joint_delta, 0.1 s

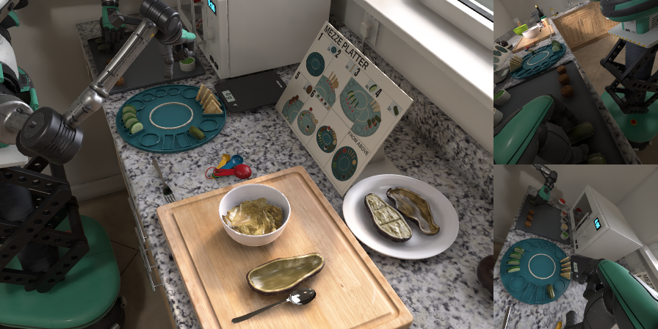R joints 130 68 -86 82 123 -95 -34, 472 -331 290, 0 0 -100, 50 87 0, 29, tips 16 16 107, 16 78 108, 6 43 75, -10 41 66, -21 39 59. L joints 74 77 -64 94 125 -94 -66, 399 336 22, -28 -1 -96, -3 100 0, 21, tips 15 -22 124, 15 -72 126, 6 -43 74, -10 -40 66, -21 -39 60. Torso joints 220. Base. Camera 211 -1401 973, 29 68 -67, 92 -39 0

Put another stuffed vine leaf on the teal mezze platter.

R500500500500500500500499t500501500m500500500r500500499l500500500 L500500500500500500500495t500496500i500505500m500500500r500500500l500500500 B500500500
